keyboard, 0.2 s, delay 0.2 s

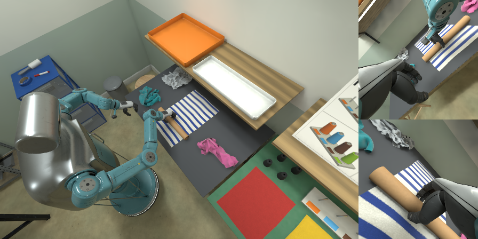R -208 1046 612, 7 100 0, 79 -5 61, 36, tips 15 19 124, 21 70 125, 4 71 125. L -459 955 636, 0 100 0, -80 0 -60, 36, tips 15 -21 124, 21 -72 125, 4 -73 126. Base. Camera 1073, -11 86 50, 99 13 0

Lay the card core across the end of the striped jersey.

R> d1 x15
